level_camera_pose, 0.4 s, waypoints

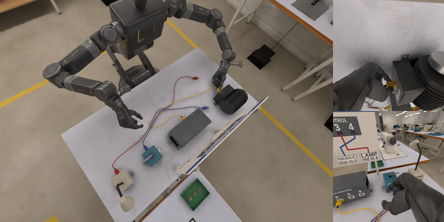R -64 735 226, 61 79 8, 13 -1 -99, 12, tips 15 28 125, 15 66 126, 7 44 74, -10 40 66, -22 39 60. L 440 875 519, -23 4 -97, 9 -99 -6, 1, tips 14 -37 123, 16 -60 126, 7 -45 63, -10 -43 56, -22 -41 51. Base. Camera 928, 8 93 36, 100 -9 0
R484684306561579508513499401012t500500500i500500500m500500500r500500500l500500500 L610719380477504403509401494001t500500500i500500500m500500500r500500500l500500500 B500500500

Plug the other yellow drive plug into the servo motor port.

R487685311561579508514499401012m500500499 L611719379477503403505400496000t502492497i501510497
